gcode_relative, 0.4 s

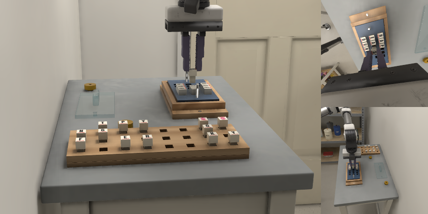R 522 -312 943, 0 -1 -100, 93 -36 0, 15. Base. Camera 1052 552 1168, -44 -84 -30, -88 47 0

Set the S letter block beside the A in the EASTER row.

G91 G1 X0.2 Y1.7 Z-14.3 A0.0 B0.0 C0.0 S0.0
